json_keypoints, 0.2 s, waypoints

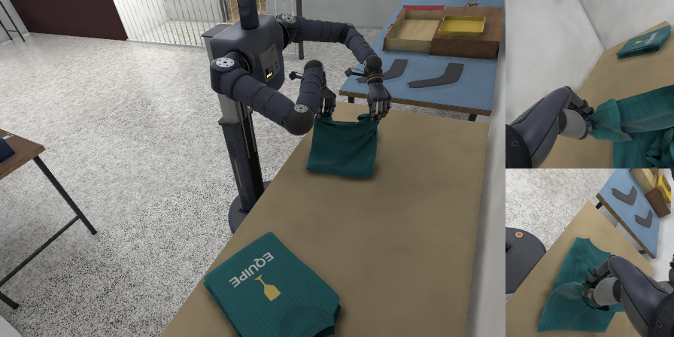R 316 36 187, 9 -33 -94, 8 94 -32, 0, tips 15 38 125, 22 51 126, 5 53 126, -13 47 122, -28 49 109. L 517 86 186, 9 -33 -94, -54 78 -32, 3, tips 15 -35 125, 21 -53 126, 2 -53 127, -13 -48 122, -28 -49 109. Base. Camera 765 -1033 942, -47 59 -66, 84 52 -15
{"right": {"points": [304.7, 75.4, 299.4, 315.2, 26.7, 189.8, 316.8, 45.5, 183.4], "thumb": [15.1, 37.5, 125.1], "index": [21.7, 51.0, 125.9], "middle": [5.1, 52.7, 126.5], "ring": [-13.0, 47.5, 121.6], "little": [-27.6, 48.7, 109.2]}, "left": {"points": [506.5, 125.1, 299.1, 511.2, 94.5, 182.6, 523.6, 76.7, 190.0], "thumb": [14.7, -35.0, 124.9], "index": [21.3, -53.1, 126.4], "middle": [2.0, -52.8, 127.0], "ring": [-12.5, -47.9, 121.9], "little": [-27.9, -49.3, 109.3]}, "base": [0.0, 0.0, 0.000]}

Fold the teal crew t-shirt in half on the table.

{"right": {"points": [307.5, 62.6, 299.4, 315.8, 13.5, 189.7, 318.2, 32.3, 183.3], "thumb": [21.3, 83.7, 98.0], "index": [17.9, 24.7, 111.7], "middle": [5.5, 37.9, 118.0], "ring": [-12.9, 47.2, 121.5], "little": [-27.5, 48.7, 109.2]}, "left": {"points": [510.8, 104.6, 299.6, 515.2, 72.2, 183.7, 525.3, 56.3, 190.2], "thumb": [21.8, -80.8, 98.5], "index": [18.4, -25.3, 112.1], "middle": [5.5, -36.6, 118.4], "ring": [-12.1, -47.6, 122.0], "little": [-27.8, -50.0, 109.3]}, "base": [0.0, 0.0, 0.036]}
